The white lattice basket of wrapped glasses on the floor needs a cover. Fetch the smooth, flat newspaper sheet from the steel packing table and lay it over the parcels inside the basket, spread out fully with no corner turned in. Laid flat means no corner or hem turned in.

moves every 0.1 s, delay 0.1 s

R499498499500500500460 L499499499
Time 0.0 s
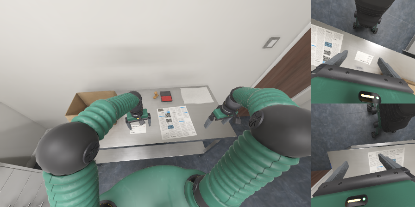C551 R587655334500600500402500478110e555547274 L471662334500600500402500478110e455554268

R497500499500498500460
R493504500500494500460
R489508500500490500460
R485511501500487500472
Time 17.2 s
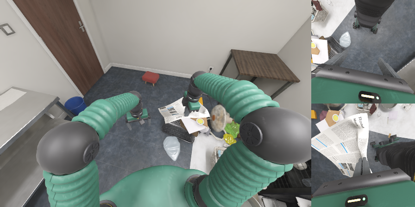C551 R544641345501600501514501401002e552545273 L473662335501600500402501478110e460554270

B512453454
B513446447
B513444444
B513447446
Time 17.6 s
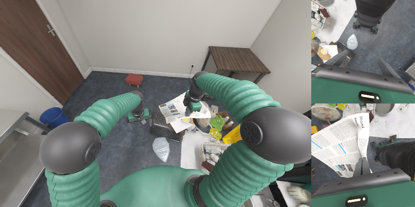C551 R545642344500600500514500401002e549545270 L473662334500600499402500478110e458554268

B512453451
B510462460
B507474472
B503487486
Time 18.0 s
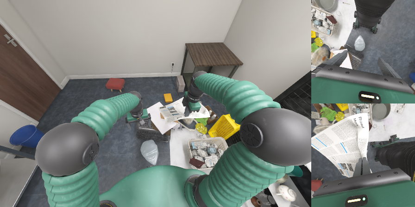C551 R542643343499600500514500401002e545545269 L470662333499600499402499478110e453553266

hold
hold
hold
hold
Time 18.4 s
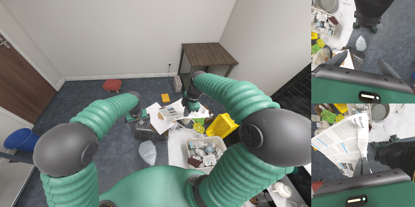C551 R542642344500600500514500401002e547545270 L471662334500600500403500478110e456553268

hold
hold
hold
hold
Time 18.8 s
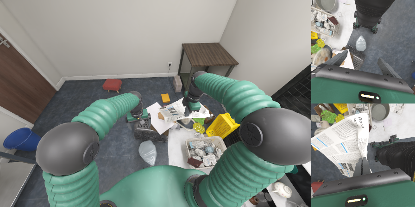C551 R543642344500600500514500401002e547545270 L471662334500600500402500478110e456554268

hold
hold
hold
hold
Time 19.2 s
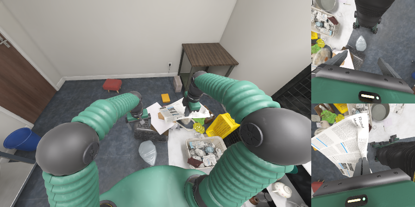C551 R543642344500600500514500401002e548545270 L472662334500600500402500478110e456554268

hold
R501500499 L500500499
R500504499e501506503 L500504499e500506502
R500509499e501511502 L500509499e500512502
R500513499e501516502 L500513499e500517501
R500517499e501520502 L500517499e500520502
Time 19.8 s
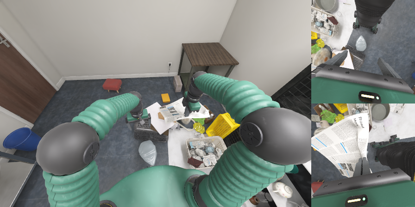C551 R543642344500600500514500401002e548546270 L471662334500600500402500478110e456555268

R500521499e501522503 L501521499e500523503
R501525499e501523504 L501525499e501524504
R501526499e501522504 L500525499e501524504
R500523498e501522503 L500522499e500523503
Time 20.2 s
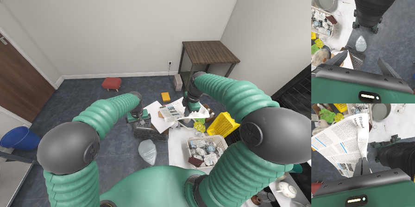C551 R543644344500600500514500401002e548546271 L472663334500600500402500478110e456555269

R500519498e501522502 L500520499e500522502
R500519499e500522502 L500519498e500522502
R500520499e500522503 L500520498e500522502
R500519499e501522502 L500519499e500522502
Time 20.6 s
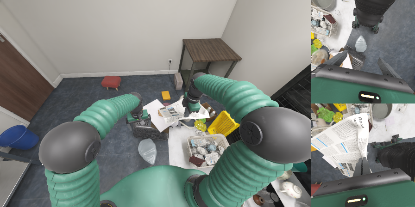C551 R543644344500600500514500401002e548546271 L472664334500600500402500478110e456555269

R501519499e501522502 L500520499e500522502
R500519499e501522502 L500519499e500522502
R500520498e501522502 L500520499e500522502
R500520499e500522502 L500519499e500522502
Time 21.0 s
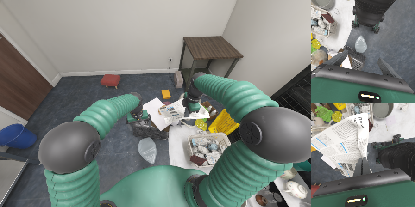C551 R543644344500600500514500401002e548545271 L472664334500600500402500478110e456554269

R500520499e500522503 L500520499e500522502
R500519499e501521502 L500519499e500522502
R501519499e501521502 L500519499e500522502
R500520499e501521502 L501520499e500522502
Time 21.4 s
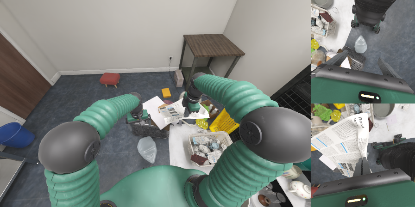C551 R543644344500600500514500401002e548546271 L471664334500600500402500478110e456555269

R500520499e501521503 L501520499e500522502
R500519499e501521502 L500519499e500522502
R500518499e500521502 L500518500e500522501
R500519499e500521502 L500519500e500522501
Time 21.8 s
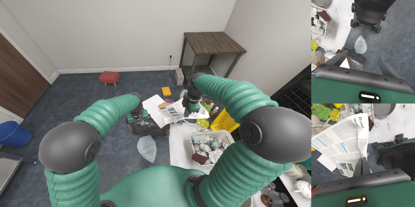C551 R543644344500600500514500401002e548546271 L472664334500600500402500478110e456555269

R500520499e501521502 L500520499e500522502
R500520499e501521502 L500520499e500522502
R500519499e501521502 L500519499e500522501
R500517499e500521501 L500517499e500521500
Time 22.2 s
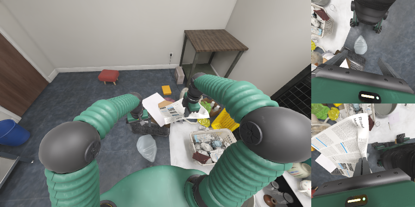C551 R543644344500600500514500401002e548546271 L472664334500600500402500478110e456555269

R501514499e500521500 L500514499e500520499
R501509499e500516500 L500509499e500516499
R500504499e500509501 L500504499e500509501
hold
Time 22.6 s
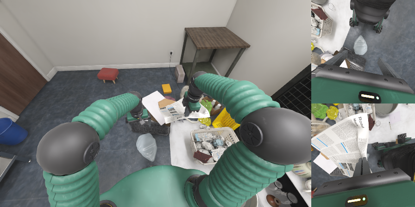C551 R543642344500600500514500401002e547545270 L471661334500600500402500478110e456554268

hold
hold
hold
R507506499501503500500
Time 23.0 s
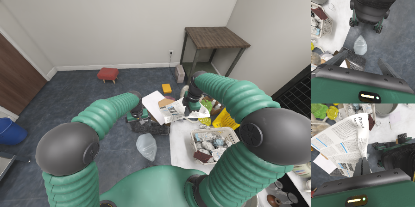C551 R543642344500600500514500401002e548545270 L471662334500600500402500478110e456554268

R515514499501507499500
R523521498501511499500
R528526498502514499500
R532531498503517498500
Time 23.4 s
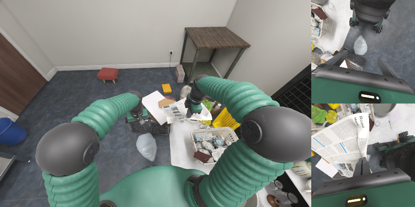C551 R550649344501600501502501400002e550546273 L471662334500600500402500478110e456554268

R536533498503518498500
R537534498503518498500
R538535499503518498500
R537535498503519497500
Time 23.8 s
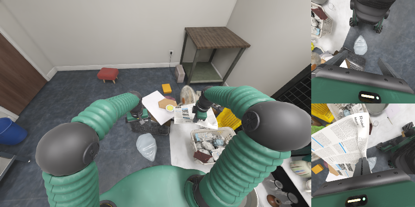C551 R565664343504600504476505403002e555549279 L471662334500600500402500478110e456554268

R537534498503519497500
R537534498503519498500
R538535498503519498500
R538535498503519497500
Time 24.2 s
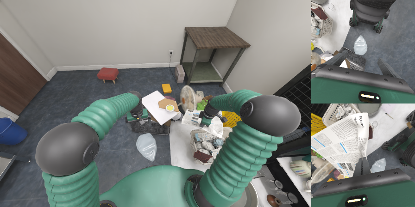C551 R581679343508599506450509414002e562555289 L471662334500600500402500478110e456554268

R537534498503518497500
R537534498503518497500
R538534498503519497500
R538534499503519497500
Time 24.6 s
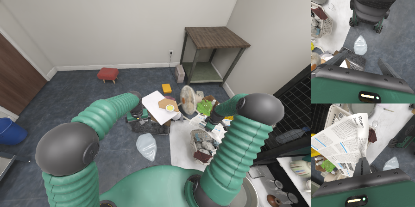C551 R597695342513599506429514431002e569565299 L471662334500600500402500478110e456554268

R537534499503518497500
R537534498503518497500
R537534498503519497500 L500499499
R537534498503519497500
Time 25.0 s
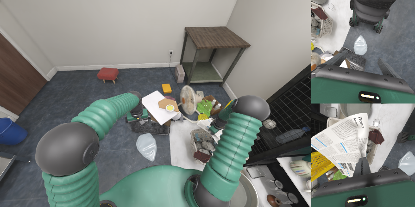C551 R613710341518598505413518454002e576578307 L471662334500600500402500478110e456554268

R537534499503518497500
R533531499503517498500
R529526498503515498500
R523519498503511498500
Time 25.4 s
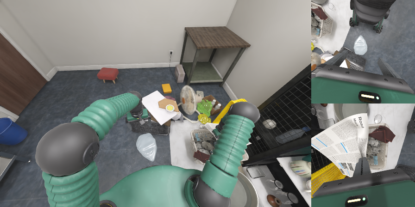C551 R628725341522598503405522479002e583593311 L471662334500600500402500478110e456554268

R516513499502508498500
R508506500
R502501500
hold
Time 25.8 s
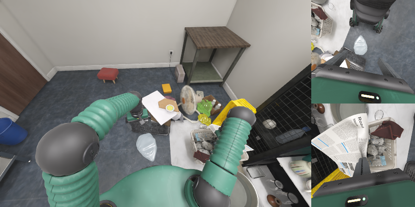C551 R633731340524597502404524488002e584598312 L471662334500600500402500478110e456554268

hold
hold
hold
hold
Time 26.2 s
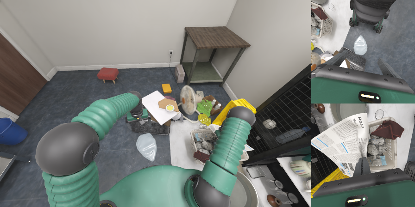C551 R633730340524597503404524488002e584598312 L471662334500600500402500478110e456554268

hold
hold
R501506500500501500500
R503514500
R504522499501501500500
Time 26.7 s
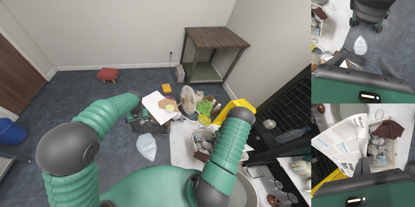C551 R634733341524597502404524489002e585601313 L471662334500600500402500478110e456554268

R504526499501502500500
R504531499
R502535499
R497536499
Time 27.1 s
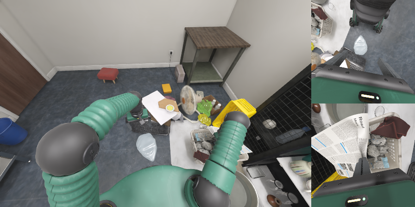C551 R636745341523597502403523491002e588614314 L471662334500600500402500478110e456554268

R492534500
R486532500
R482531500500500501500
R480531501
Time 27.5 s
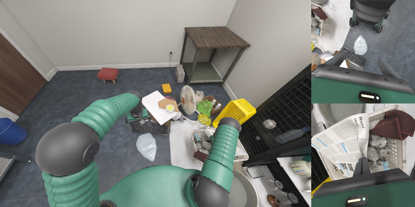C551 R632761340523597502403523491002e585628315 L471662334500600500402500478110e456554268

R480531502501500501500
R483529501501500501500
R487525500500499502500
R490519501
